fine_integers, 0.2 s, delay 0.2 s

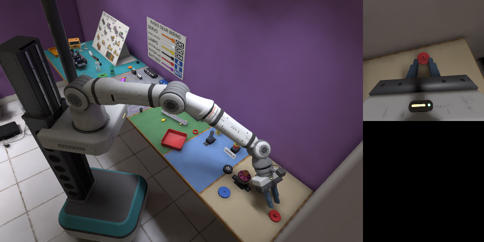R 881 -224 64, 42 -53 -74, -78 -62 0, 27. Base. Camera 527 -692 853, -5 74 -67, 99 13 7
88052,-22436,6376,24037,-11569,9295,2660,0,0,0

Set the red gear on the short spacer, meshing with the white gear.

90015,-24533,3215,24033,-11570,9260,2113,7,0,0
